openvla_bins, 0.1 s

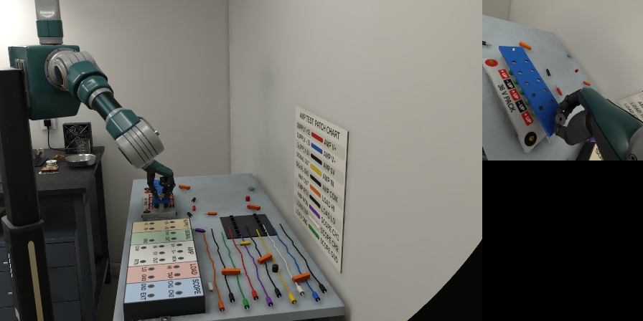R -280 117 1657, 0 96 26, 80 -16 58, 16, tips 15 31 124, 25 62 125, 6 63 125, -10 43 56, -22 42 51. Base. Camera 627, -1 -97 -26

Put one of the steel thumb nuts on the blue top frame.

128 128 128 129 158 136 3 128 128 128 128 128 128 128 128 128 128 128 128 128 128 128 128 128 128
